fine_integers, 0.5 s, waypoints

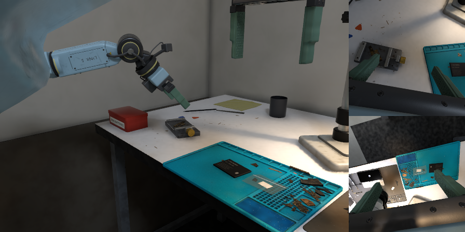R 503 -81 1060, 0 0 -100, 0 100 0, 110. L 634 306 895, 62 -21 -76, -33 -94 -1, 110. Camera 118 -335 1095, 59 75 -29, 78 -62 -2
50342,-8064,106008,12,31414,-1,11000,63403,30597,89548,28057,-4785,10494,11000

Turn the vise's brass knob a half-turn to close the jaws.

done
